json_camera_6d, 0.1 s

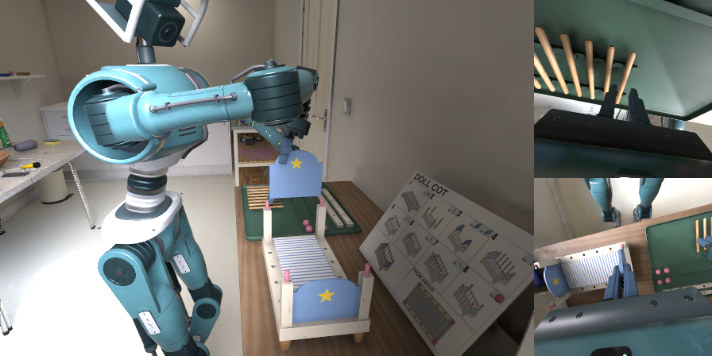R 43 -52 821, -24 92 31, -12 -35 93, 5. L 13 86 1221, -37 88 29, 13 35 -93, 22. Base. Camera 1352, 0 -94 -35
{"right": {"position": [0.043, -0.052, 0.821], "rotation": [-0.964, -0.184, -0.193, -0.120, -0.345, 0.931], "gripper": 0.005}, "left": {"position": [0.013, 0.086, 1.221], "rotation": [0.921, 0.306, 0.241, 0.126, 0.353, -0.927], "gripper": 0.022}, "base": [0.000, 0.000, 0.000]}

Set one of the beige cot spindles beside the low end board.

{"right": {"position": [0.043, -0.048, 0.823], "rotation": [-0.964, -0.184, -0.193, -0.120, -0.346, 0.931], "gripper": 0.000}, "left": {"position": [0.012, 0.090, 1.223], "rotation": [0.921, 0.305, 0.241, 0.126, 0.352, -0.927], "gripper": 0.022}, "base": [0.000, 0.000, 0.000]}
